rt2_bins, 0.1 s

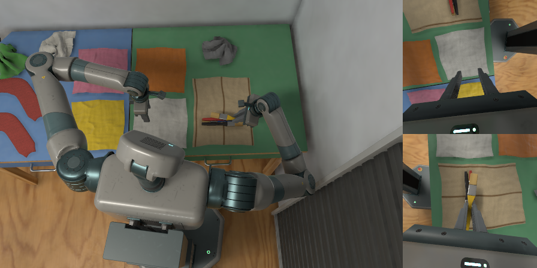R 484 -240 900, 8 39 -92, 100 -7 6, 14. L 410 137 1013, 0 0 -100, -99 -13 0, 50. Base. Camera -131 -153 2357, 34 4 -94, 13 -99 1

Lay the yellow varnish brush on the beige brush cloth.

0 128 133 127 128 127 136 236 128 128 128 128 128 128 155 128 128 128
